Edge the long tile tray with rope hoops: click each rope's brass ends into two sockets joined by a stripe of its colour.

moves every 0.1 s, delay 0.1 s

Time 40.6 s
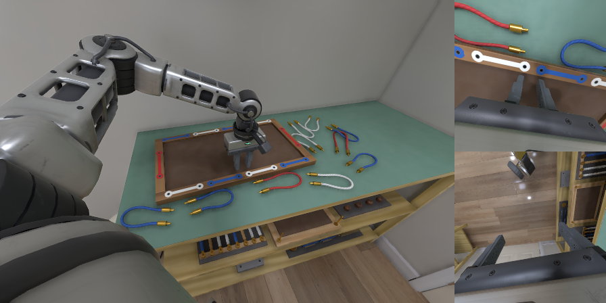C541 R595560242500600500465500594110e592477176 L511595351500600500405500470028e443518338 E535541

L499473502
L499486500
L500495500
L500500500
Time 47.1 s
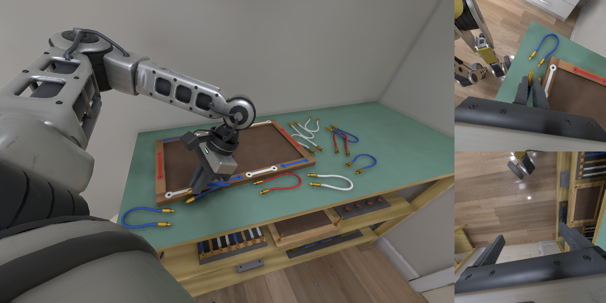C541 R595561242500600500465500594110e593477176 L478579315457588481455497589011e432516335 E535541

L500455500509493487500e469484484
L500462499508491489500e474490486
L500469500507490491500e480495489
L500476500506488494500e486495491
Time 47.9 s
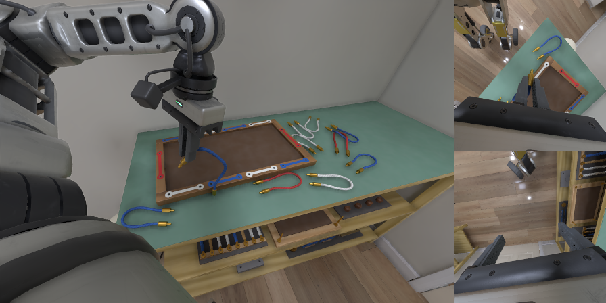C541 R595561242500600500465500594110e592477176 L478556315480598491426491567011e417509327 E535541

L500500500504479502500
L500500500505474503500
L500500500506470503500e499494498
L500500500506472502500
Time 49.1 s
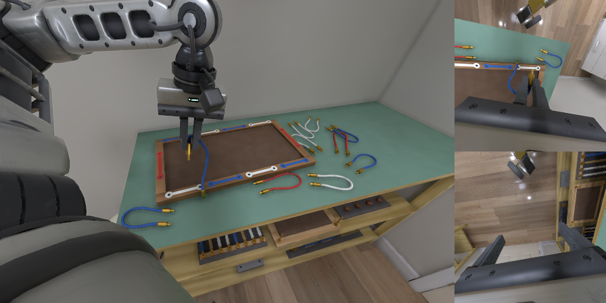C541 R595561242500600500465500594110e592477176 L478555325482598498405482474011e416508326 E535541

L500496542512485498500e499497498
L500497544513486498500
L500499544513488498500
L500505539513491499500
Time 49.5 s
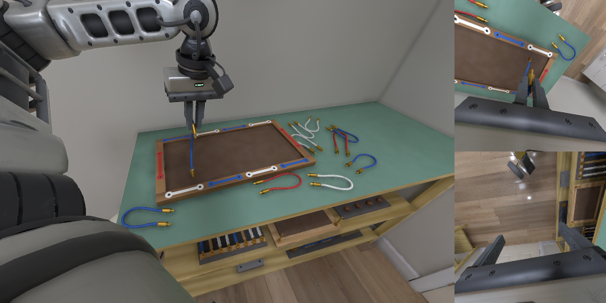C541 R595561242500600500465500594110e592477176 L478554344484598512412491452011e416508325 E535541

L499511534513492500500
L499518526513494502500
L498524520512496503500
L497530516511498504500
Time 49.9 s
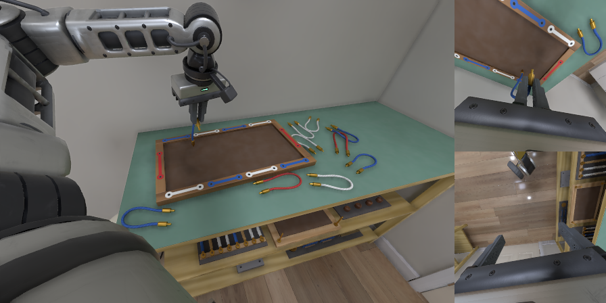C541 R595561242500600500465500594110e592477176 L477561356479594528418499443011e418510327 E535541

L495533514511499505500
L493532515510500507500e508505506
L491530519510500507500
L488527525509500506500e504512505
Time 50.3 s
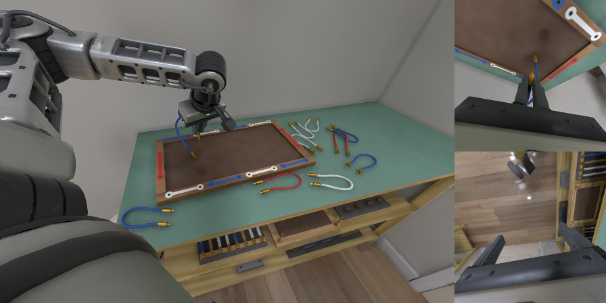C541 R595561242500600500465500594110e592477176 L474575363471586542418500442011e421513330 E535541

L485524530509500506500e502514504
L483519535509500506500e500516503
L482516539509500506500e501516503
L480515540508500505500
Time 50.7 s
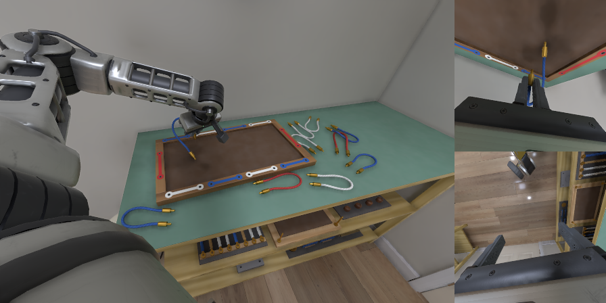C541 R595561242500600500465500594110e592477176 L467584378463577552418500442011e421519331 E535541

L481514539507501505500
L483514535506501504500e501512502
L486514530505500503500e504513503
L487513524504500502500
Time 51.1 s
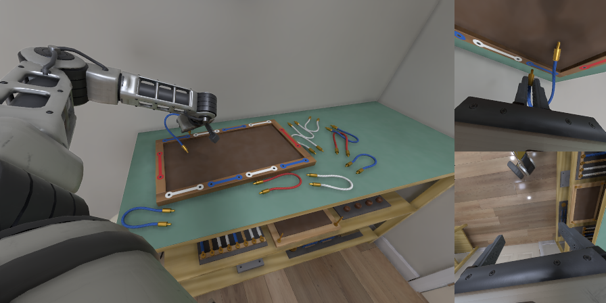C541 R595561242500600500465500594110e593477176 L460591393459570559418500442011e422524332 E535541

L490510519503500502500
L493509513
L495508508
L497505504
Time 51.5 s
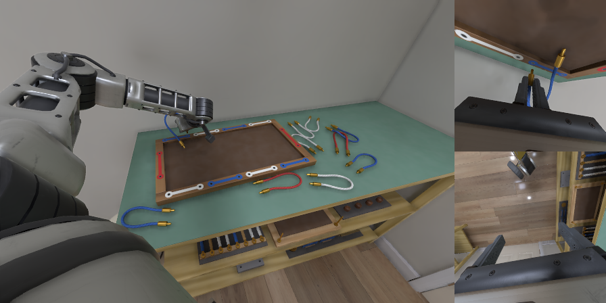C541 R595561242500600500465500594110e592477176 L456594399457567560418500442011e424526333 E535541

L498503502
hold
hold
hold
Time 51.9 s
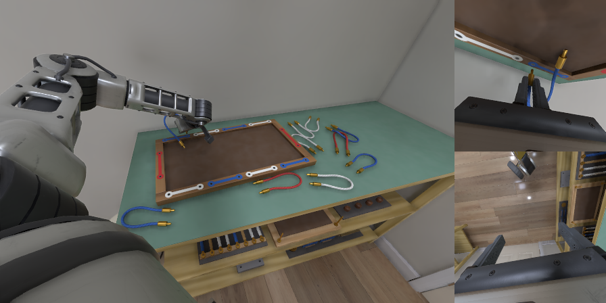C541 R595561242500600500465500594110e592477176 L456595400457567560418500442011e424526333 E535541

L501504500
L500508500
L500510500
L500509500
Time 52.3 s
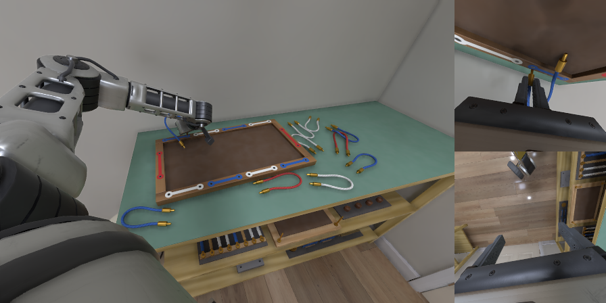C541 R595561242500600500465500594110e592477176 L456597400457567560418500442011e424527333 E535541

L499509500
L499509499499500500500
L499508499
L499506499
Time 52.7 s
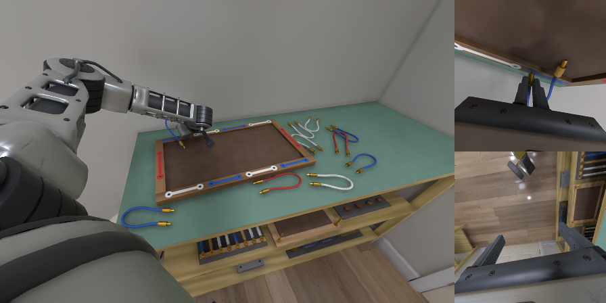C541 R595561242500600500465500594110e592477176 L456600400457567561418500442010e426528334 E535541

hold
hold
L498512498497500499500
L498517497495500498500
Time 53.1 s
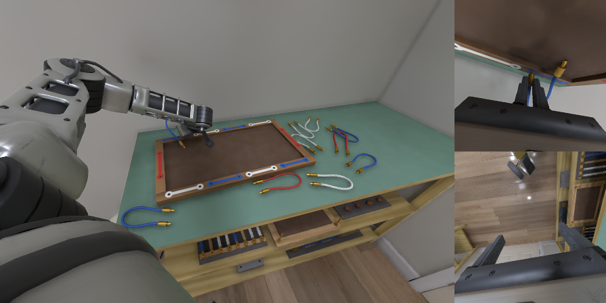C541 R595561242500600500465500594110e592477177 L456600400457567561418500442010e426528334 E535541

L498517496
hold
hold
hold
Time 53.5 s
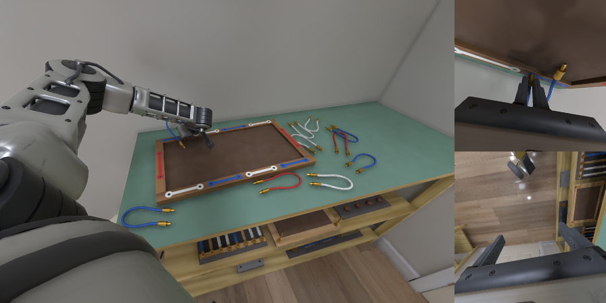C541 R595561242500600500465500594110e592477177 L456601400458568560418500442011e426528334 E535541

L499505499498500500500
L500499501501500501500
L500498501
hold
hold
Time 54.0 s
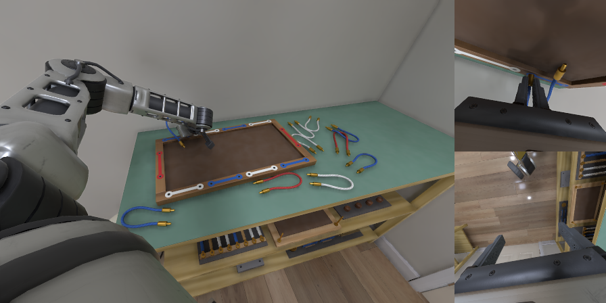C541 R595561242500600500465500594110e592477176 L456601400457567560418500442010e426528334 E535541

L500499501500500500518
L500500501
hold
hold
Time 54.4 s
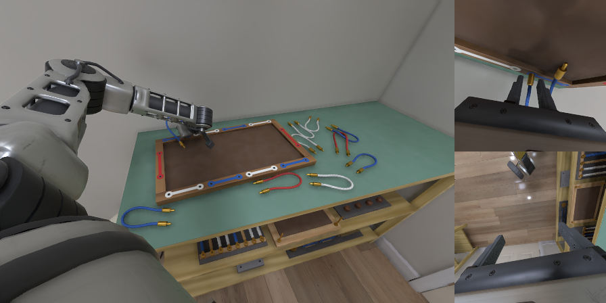C541 R595561242500600500465500594110e592477176 L456601400457567560418500442028e426528334 E535541

hold
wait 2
L502498497
L504495494
L505490492499500499500
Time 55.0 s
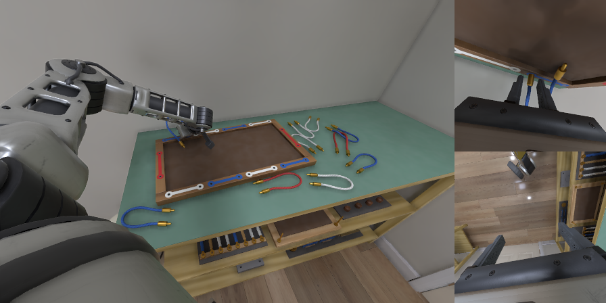C541 R595561242500600500465500594110e592477176 L456601399457567560418500442028e426528334 E535541

L506488489498500498500
L506488488495499496500
L505489489492499493500
L502492492490499490500
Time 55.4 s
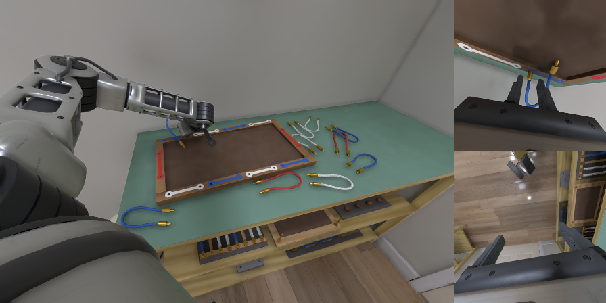C541 R595561242500600500465500594110e592477176 L459596394460572557419501442028e422526332 E535541

L499495494487499488500
L497496495486498487500
L498496495486498487500
L497496494486498488500
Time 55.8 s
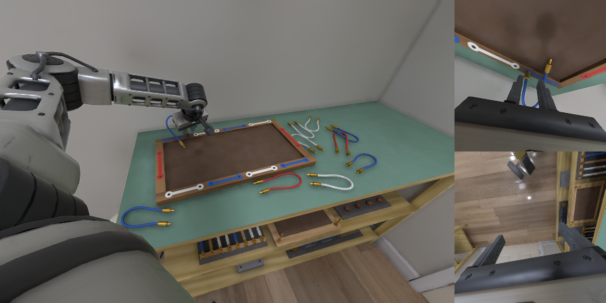C541 R595561242500600500465500594110e592477176 L458593392474587541420504440028e416525329 E535541

L497496495485498488500
L497497496485498487500
L496498497485498487500
L495499497485498488500
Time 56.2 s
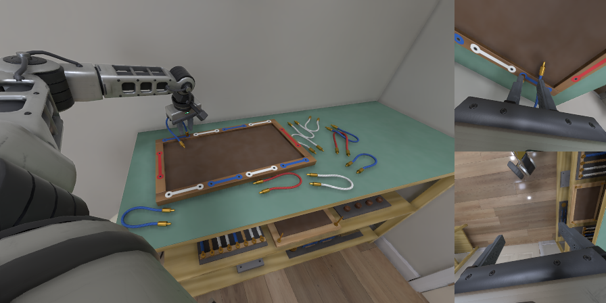C541 R595561242500600500465500594110e592477176 L457592390490598520423505436028e413525327 E535541

L495500498485498488500e504499503
L495500499485498488500e506500504
L494500500485498489500e510501506
L494500500485498489500
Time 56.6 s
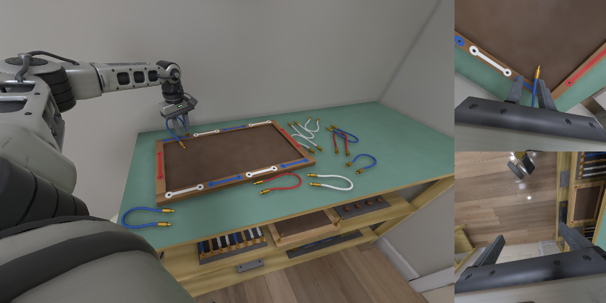C541 R595561242500600500465500594110e592477176 L455592389508600497426504433028e416526329 E535541

L495500500485498489500
L495501500487498490500
L495501500489499492500
L496500499492499494500
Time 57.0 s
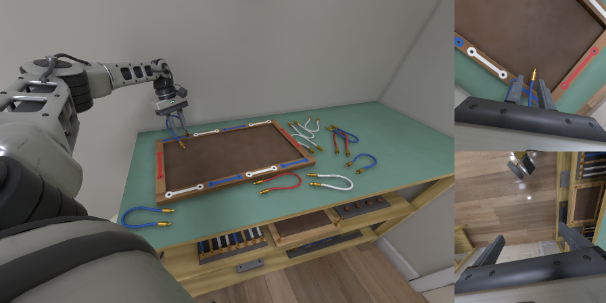C541 R595561242500600500465500594110e592477176 L452592389524595477428501431028e423528333 E535541

L498500499495499496500
L499500500
hold
hold
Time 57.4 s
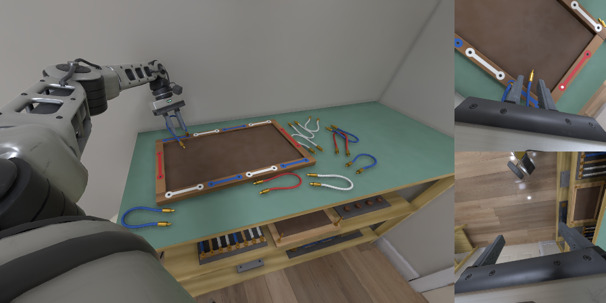C541 R595561242500600500465500594110e592477176 L452592389529592472429501430028e426530334 E535541

hold
L500506499500501501500
L499513498501502502500
L499521496502502502500
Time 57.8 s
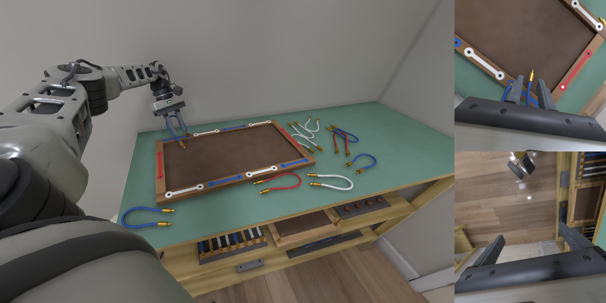C541 R595561242500600500465500594110e592477176 L452594388527592472428500431028e426530334 E535541

L499525495503502502500
L500523496
L500518498501501501500
L501512499
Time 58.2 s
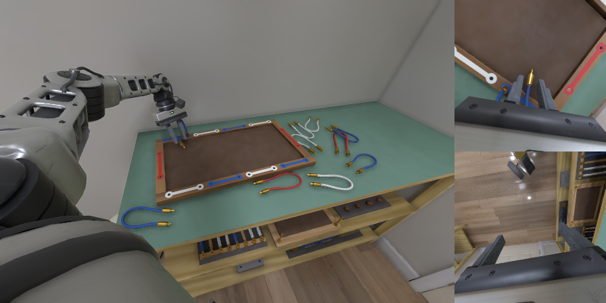C541 R595561242500600500465500594110e592477176 L452604387524593474426500433028e424533333 E535541

L501506500
L500502500
hold
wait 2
L500500500500500500471
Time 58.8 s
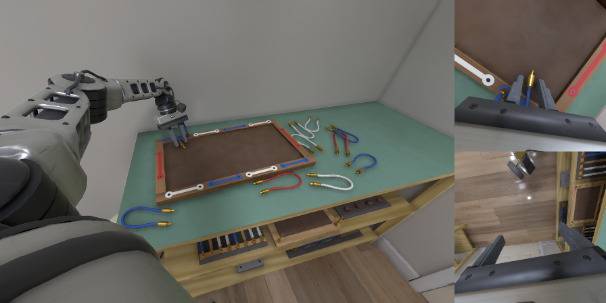C541 R595561242500600500465500594110e592477176 L452605387524594474426500433028e425534333 E535541

hold
hold
hold
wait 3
L500497500502500501500
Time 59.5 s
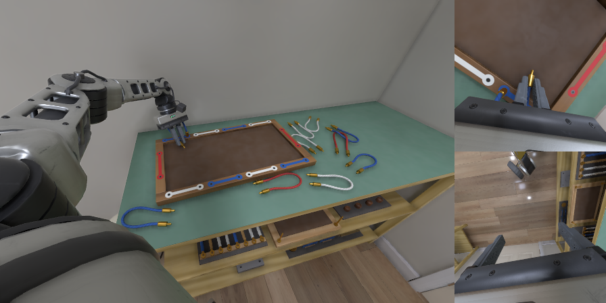C541 R595561242500600500465500594110e592477176 L452605387524594474426500433011e425534333 E535541

L500493500504500503500
L498489500507501506500
L497487501510501508500
L495487502513501509500
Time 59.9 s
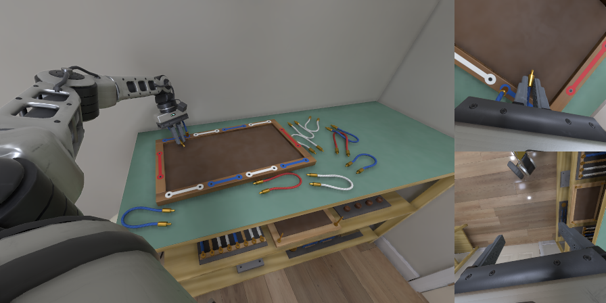C541 R595561242500600500465500594110e592477176 L451602387518597481425501434011e418530330 E535541

L492489503515502510500
L490493503515502511500
L489496504515501512500
L488496504515501512500
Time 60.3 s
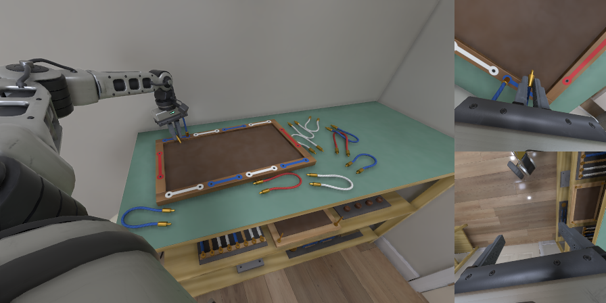C541 R595561242500600500465500594110e592477176 L448598388502600503423503436011e410528325 E535541

L487496504515502512500
L487497504515502512500
L488497504515501512500
L488497504515501512500
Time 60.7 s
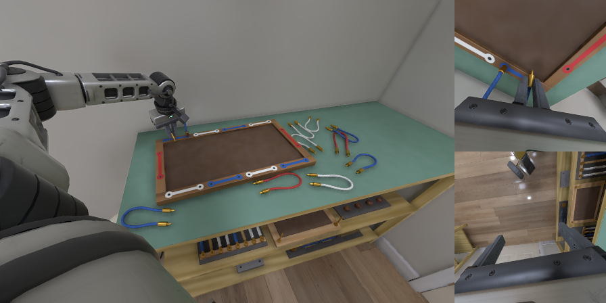C541 R595561242500600500465500594110e592477176 L442597390485596525421504438011e406528321 E535541

L488496504515502512500
L487497504514502512500
L488497504514501512500
L488498504514501513500
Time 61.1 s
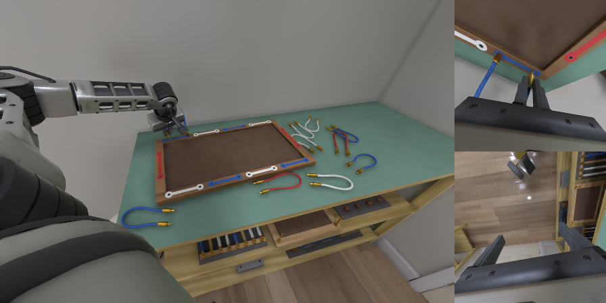C541 R595561242500600500465500594110e592477176 L437595392470584545419503441011e403529319 E535541

L490499504514501512500e500500501
L493501503512501510500e502500502
L496502502509501508500e503501503
L497503501506500505500e502501503
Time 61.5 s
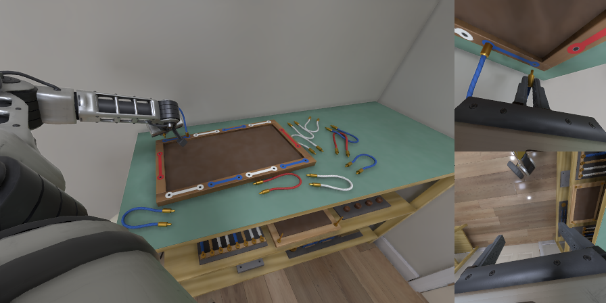C541 R595562242500600500465500594110e593477176 L434596393458568560418501442011e404530320 E535541

L499502500504500503500
L500501500
hold
hold
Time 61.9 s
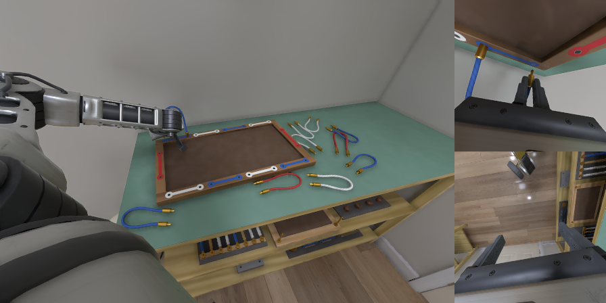C541 R595562242500600500465500594110e593477176 L433596393455563564418500442011e405530321 E535541

hold
L500504500
L500509500
L500510500
L500510500
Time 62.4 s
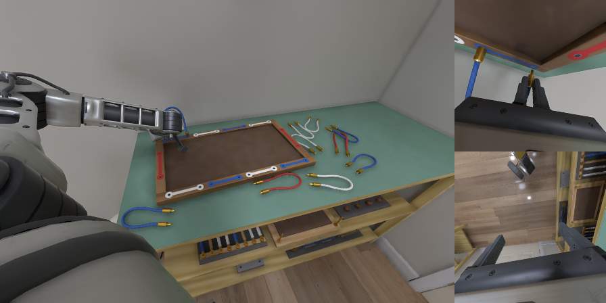C541 R595562242500600500465500594110e593477176 L433599393455563564418500442011e406530321 E535541

L499509499499500500500
L499509499
L499508499
L499506499
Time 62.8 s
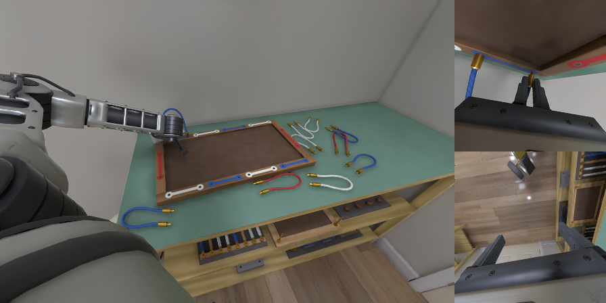C541 R595562242500600500465500594110e592477177 L433601393455563564418500442011e406531322 E535541

L499506499498500499500
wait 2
L498511497497500499500
L498516496495500498500
L498516496
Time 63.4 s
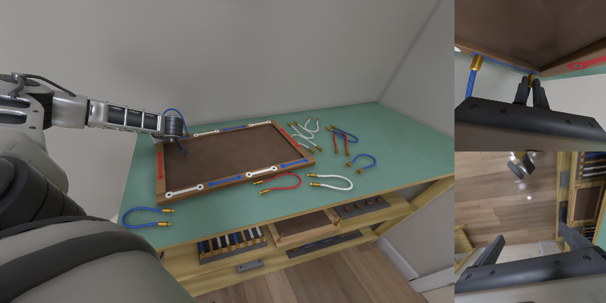C541 R595562242500600500465500594110e592477177 L433601393455563564418501442011e406531323 E535541

hold
hold
L499505499498500500500
L500500500500500501500
L500498501501500501500
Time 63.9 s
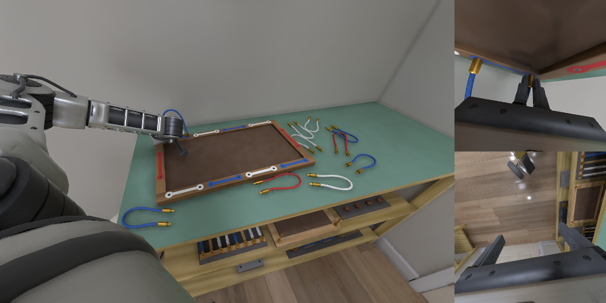C541 R595562242500600500465500594110e592477177 L433602393456563563418500443011e406531323 E535541

hold
hold
L500499500500500500517
L500500500
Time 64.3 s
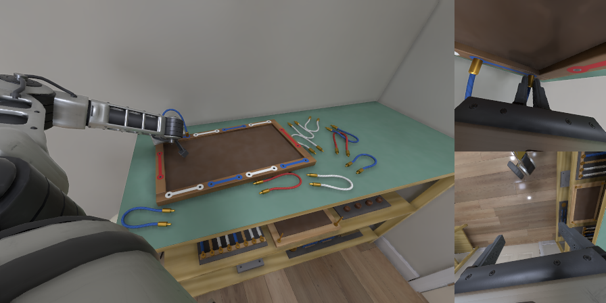C541 R595561242500600500465500594110e592477176 L433602393455563563418500443026e407531322 E535541

hold
hold
hold
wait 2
L501498498
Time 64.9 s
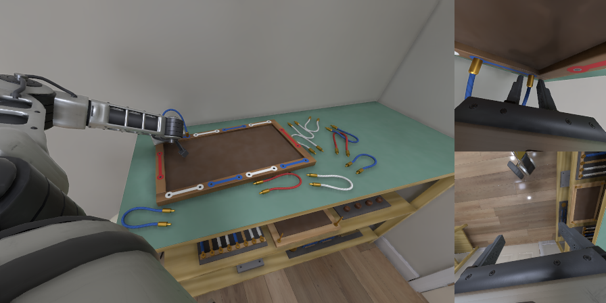C541 R595562242500600500465500594110e593477176 L433602393455563563418500443028e407531322 E535541

L503496495
L506491491499500500500
L509488487498500500500
L512486484494500500500
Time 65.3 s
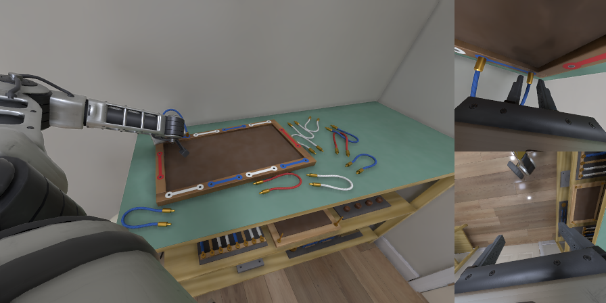C541 R595562242500600500465500594110e593477176 L436599389456564563418499443028e405531321 E535541

L512486483490501500500
L512486483486502499500
L512488483484502499500
L513488483482502499500
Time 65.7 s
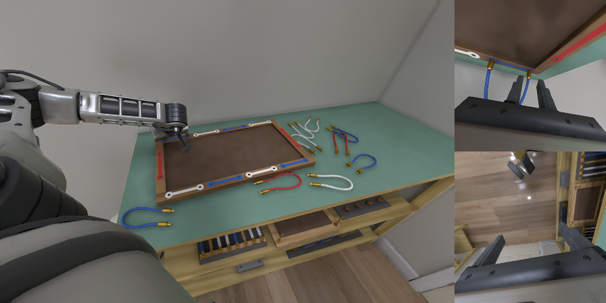C541 R595562242500600500465500594110e593477176 L441593382457575550417489446028e405529320 E535541

L513489483481503499500
L512491485482503499500
L511494487482504499500e509492506
L512497489482506499500
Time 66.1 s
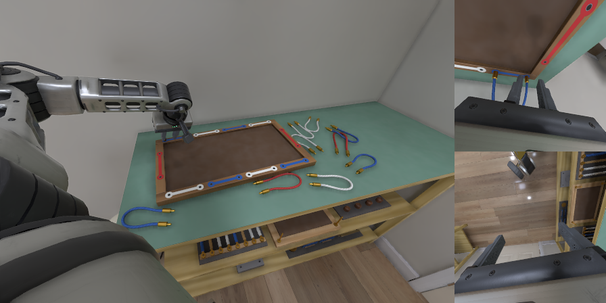C541 R595562242500600500465500594110e593477176 L446589375461587530414477455028e407527322 E535541

L512499490483506499500
L511502491483507499500
L511503493483508498500
L511504493483508498500
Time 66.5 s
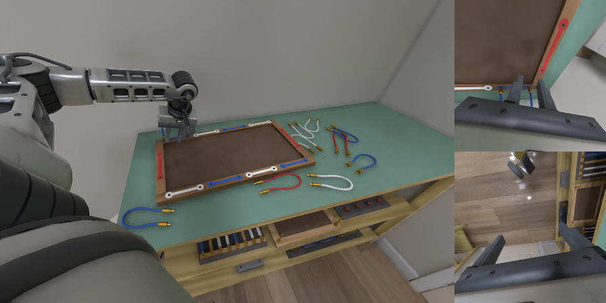C541 R595562242500600500465500594110e593477176 L451589371465593511409469472028e412525326 E535541

L511504493484508498500
L511503493484508497500
L512503492483508496500
L512503492483508496500
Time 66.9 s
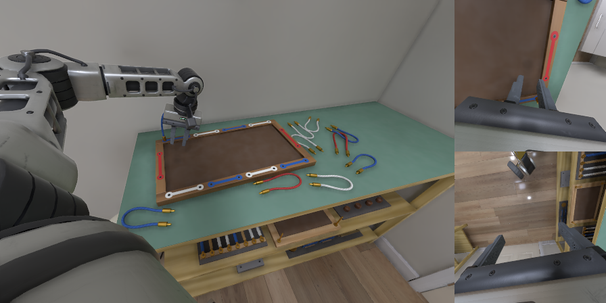C541 R595562242500600500465500594110e593477176 L456591368469595491406468491028e417524330 E535541

L511503493484508495500
L511504493485508495500
L511504493485508495500
L512503493484507494500
